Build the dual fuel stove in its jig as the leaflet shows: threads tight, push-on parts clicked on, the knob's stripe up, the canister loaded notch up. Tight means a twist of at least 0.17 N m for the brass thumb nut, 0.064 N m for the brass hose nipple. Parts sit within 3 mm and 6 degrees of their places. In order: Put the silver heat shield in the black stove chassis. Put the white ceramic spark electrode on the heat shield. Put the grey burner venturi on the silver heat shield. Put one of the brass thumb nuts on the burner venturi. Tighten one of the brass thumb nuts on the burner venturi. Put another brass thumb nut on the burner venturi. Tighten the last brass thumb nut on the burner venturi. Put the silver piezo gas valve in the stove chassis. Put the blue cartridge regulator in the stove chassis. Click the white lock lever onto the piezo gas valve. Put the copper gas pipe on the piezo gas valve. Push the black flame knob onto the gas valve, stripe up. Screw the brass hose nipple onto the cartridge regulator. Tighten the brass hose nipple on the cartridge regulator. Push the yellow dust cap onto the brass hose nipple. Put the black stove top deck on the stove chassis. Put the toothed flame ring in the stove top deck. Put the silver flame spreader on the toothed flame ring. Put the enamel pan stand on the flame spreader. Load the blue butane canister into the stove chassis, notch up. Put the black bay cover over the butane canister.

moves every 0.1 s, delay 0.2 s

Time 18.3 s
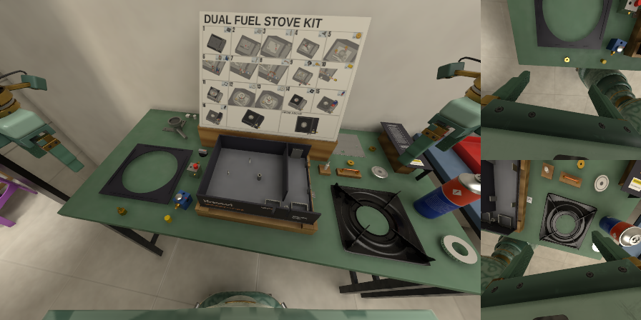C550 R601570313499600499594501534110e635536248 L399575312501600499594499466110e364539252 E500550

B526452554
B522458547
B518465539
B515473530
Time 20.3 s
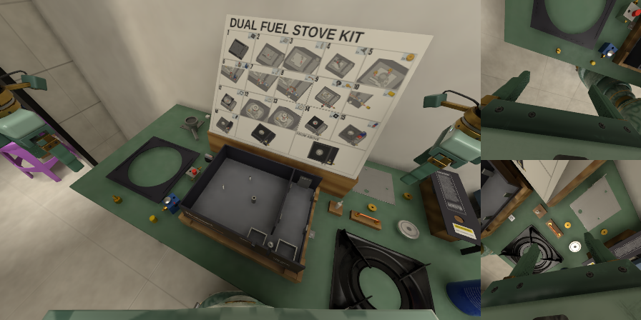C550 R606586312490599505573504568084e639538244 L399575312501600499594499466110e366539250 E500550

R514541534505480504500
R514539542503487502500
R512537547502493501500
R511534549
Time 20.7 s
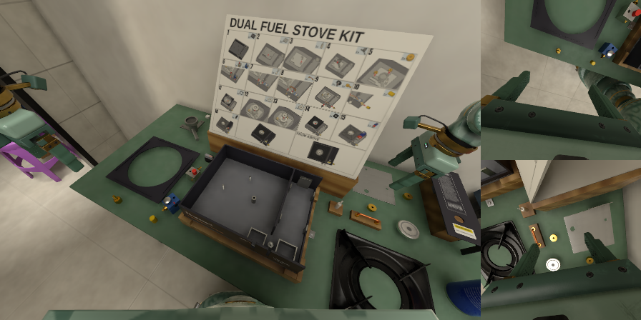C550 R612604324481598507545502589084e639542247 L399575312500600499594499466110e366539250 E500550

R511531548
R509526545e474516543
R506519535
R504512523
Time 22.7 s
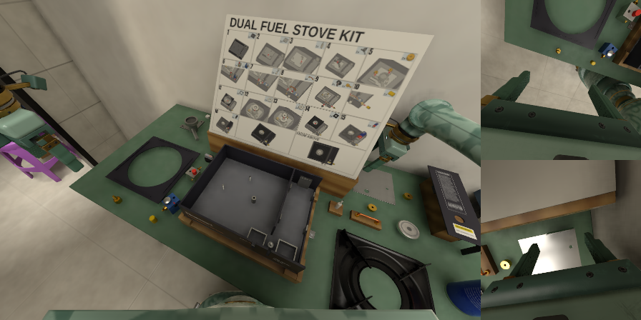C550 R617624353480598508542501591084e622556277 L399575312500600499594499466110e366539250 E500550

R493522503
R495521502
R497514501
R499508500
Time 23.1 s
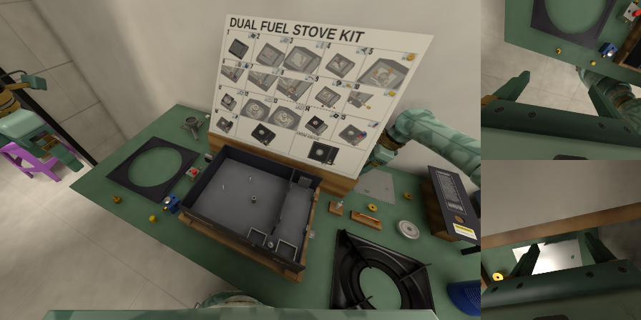C550 R615632354481598508542501591084e619559279 L399575312500600499594499466110e366539250 E500550

R499503500
hold
hold
hold
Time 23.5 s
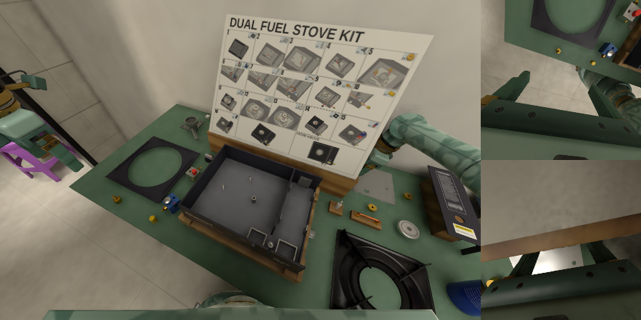C550 R614635354481598508542501591084e618562280 L399575312500600499594499466110e366539250 E500550

R500499500500500500460
R500499500500500500460
R500500500500500500460
R500500499500500500490
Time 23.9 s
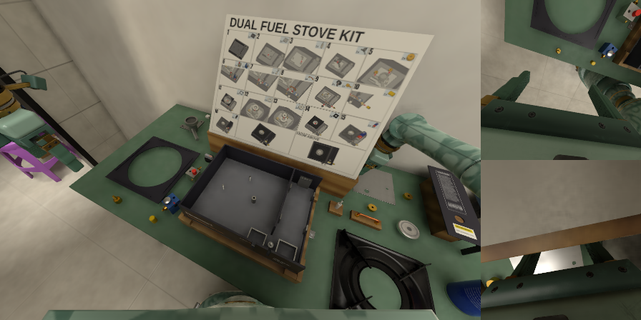C550 R614635354481598508542501591064e618562280 L399575312500600499594499466110e366539250 E500550

R500499499500500500490
R500499500500500500490
R500498500
R500494500
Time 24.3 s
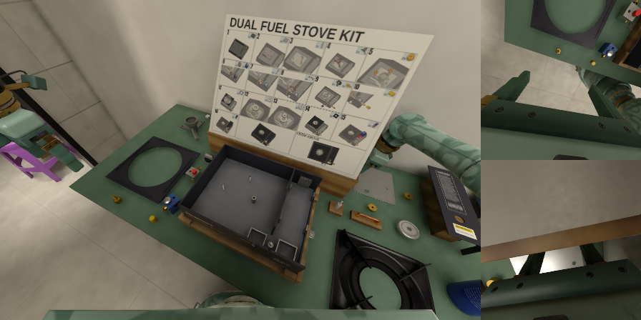C550 R614635354481598508542501591061e618562280 L399575312500600499594499466110e366539250 E500550

R501490499
R500485499
R500482499
R500483499
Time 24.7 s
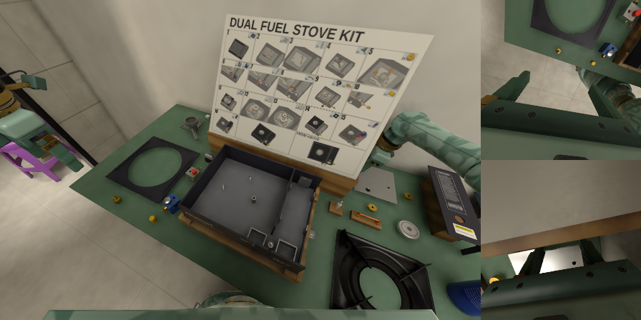C550 R614632354481598508542501591061e618561279 L399575312500600499594499466110e366539250 E500550

R500487499
R500493500
hold
hold
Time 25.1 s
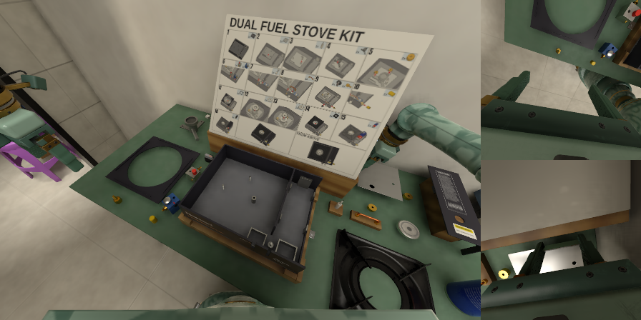C550 R614626354481598508542501591061e620558278 L399575312500600499594499466110e366539250 E500550

hold
R499497496500496500500
R499494492500490500500
R499490486500482500500
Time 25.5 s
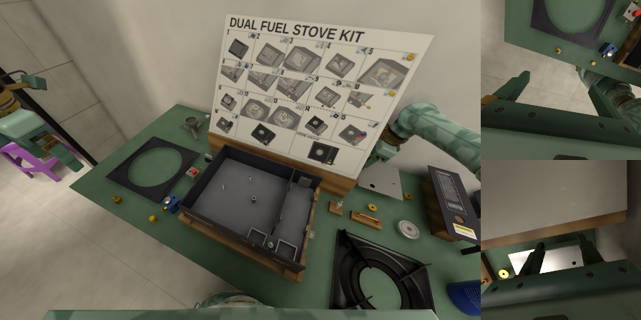C550 R614626354481598508541501591061e620558278 L399575312500600499594499466110e366539250 E500550

R497488481500476500500
R497488476499471500500
R497490474499468500500
R496493472499468501500e510494486
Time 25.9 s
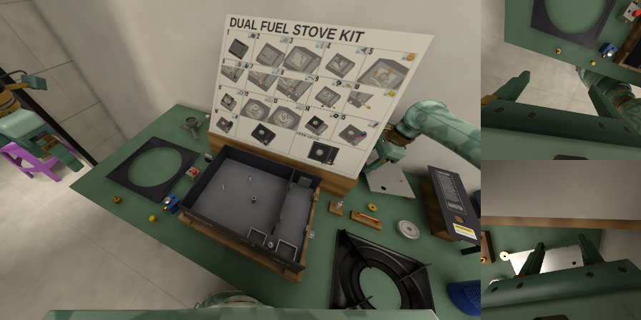C550 R613622348480598503514500599061e623557275 L399575312500600499594499466110e366539250 E500550

R497496470500467501500e511494485
R497498470500467500500
R497500470499467500500
R498504475499468500500
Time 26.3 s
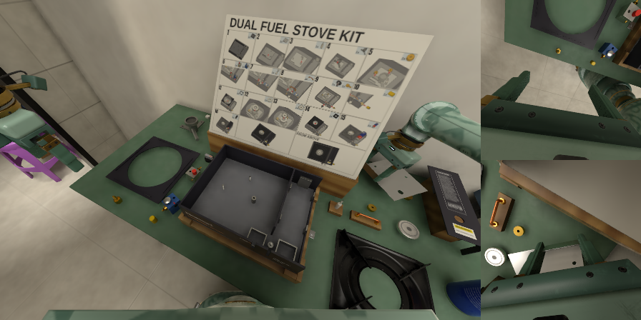C550 R612620334481598492461500592061e629554267 L399575312501600499594499466110e366539250 E500550

R499508480500467501500
R500514487500468500500
R500519493500471500500
R500522498500478500500
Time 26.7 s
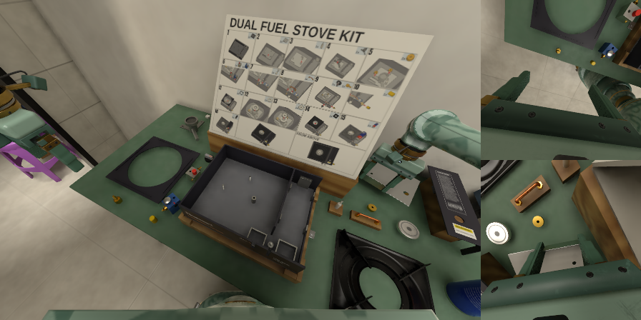C550 R611623326485598485427499568061e631555264 L399575312501600499594499466110e366539250 E500550

R501523500500484500500
R501518501500491499500
R500513500
R500507500
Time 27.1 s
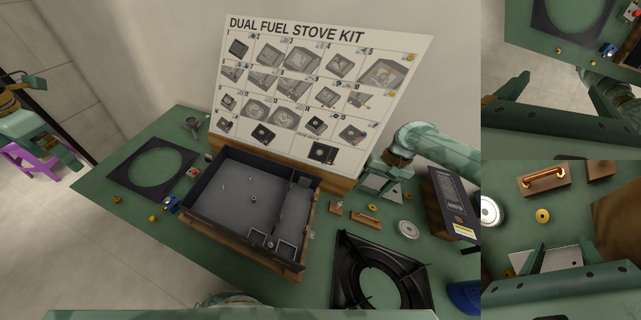C550 R611632325489597480410499543061e628560266 L399575312500600499594499466110e366539250 E500550

R500503500
R500501499
hold
R500500499500500501500
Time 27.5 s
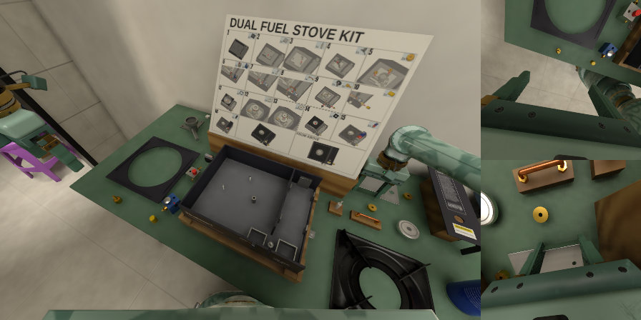C550 R611635326491598480409500542061e627561267 L399575312500600499594499466110e366539250 E500550

hold
hold
R500500500500500501523
hold
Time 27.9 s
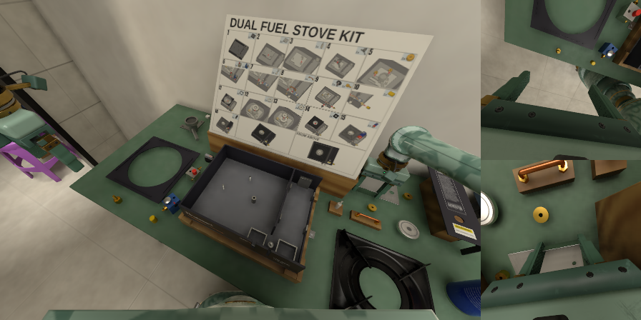C550 R611635325491598481409500542061e627561267 L399575312500600499594499466110e366539250 E500550

hold
hold
R500498500
R501488502
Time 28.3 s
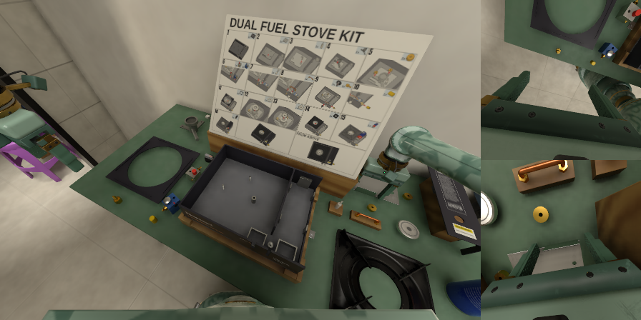C550 R611635326490598481409499542084e627562267 L399575312500600499594499466110e366539250 E500550

R502476504
R503471505
R503472505
R502483503
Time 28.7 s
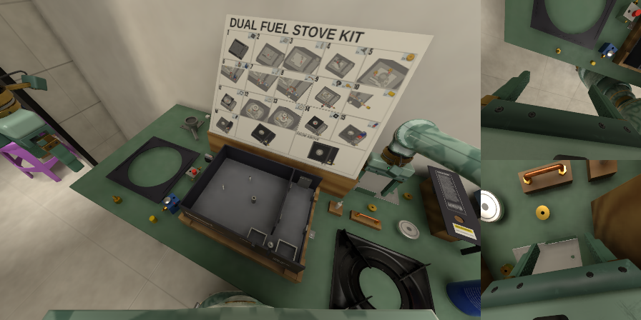C550 R612629327490598481409499542084e628560267 L399575312500600499594499466110e366539250 E500550

R501494500
R500499499
hold
R500500500500501500460
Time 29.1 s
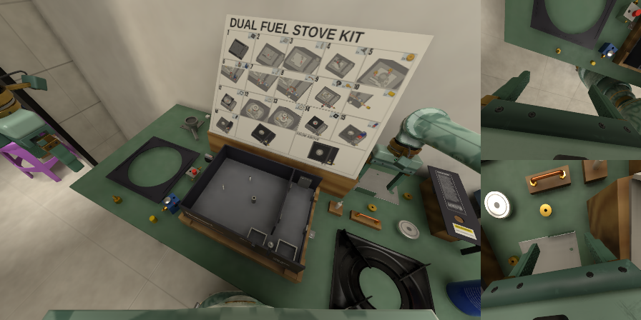C550 R613623328490598481409499542084e628557267 L399575312500600499594499466110e366539250 E500550

R500500500500505499460
R500500499500510498460
R500499498501518497482
R501499498501525497500
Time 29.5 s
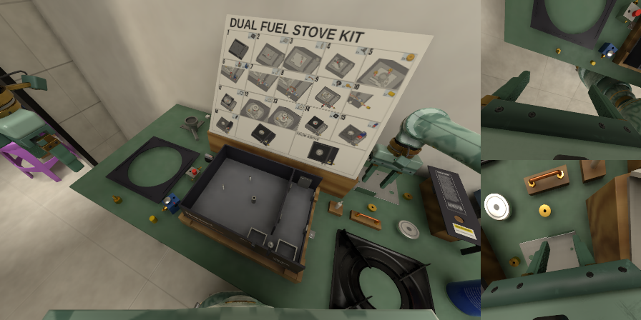C550 R613623328490598481412500548042e629557267 L399575312500600499594499466110e366539250 E500550

R501499497501530496500
R501499497502532496500
R501499497502533495500
R502499498502534495500e506491492
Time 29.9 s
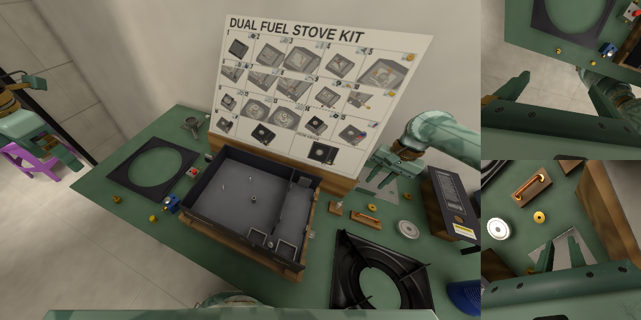C550 R613623327489599486434503575026e630555264 L399575312500600499594499466110e366539250 E500550

R502500498501534495500
R502499497501533496500
R502499497502533496500
R502499497502533496500
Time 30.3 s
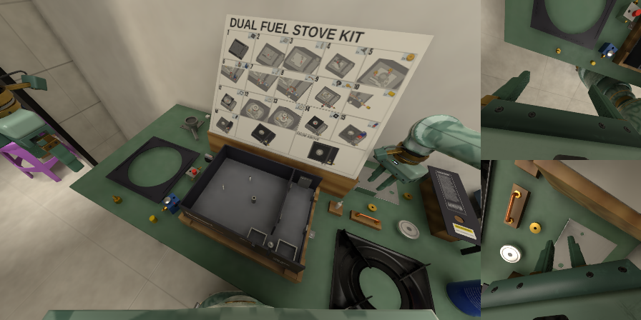C550 R614623326492599493478505597026e633552261 L399575312500600499594499466110e366539250 E500550

R502499497501531496500
R502499497501529496500
R501499498501522497500
R501500498501515498500
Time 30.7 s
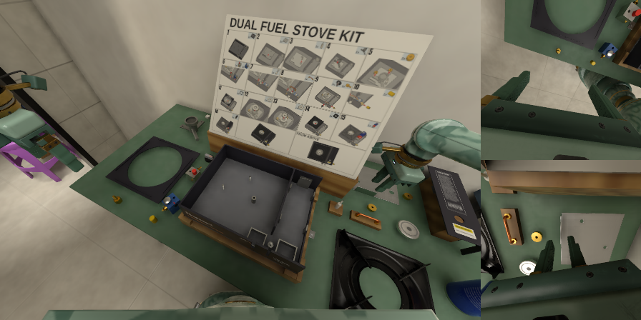C550 R615623325497600498524503597026e634551258 L399575312500600499594499466110e366539250 E500550

R501500499
R501500499500502500500
hold
hold
